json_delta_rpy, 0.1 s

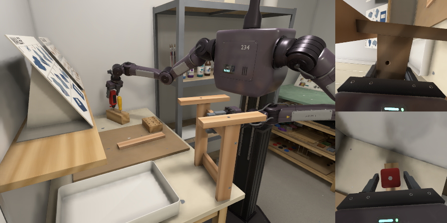R 374 -832 191, 9 -41 -91, -98 -21 -1, 70. L 332 36 260, 91 -41 0, 0 -1 -100, 59. Base. Camera 885 474 574, -57 -74 -36, -79 62 -1

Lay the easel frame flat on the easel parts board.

{"right": {"position": {"x": -1.5, "y": 6.2, "z": 13.4}}, "left": {"grip": 0.45}}
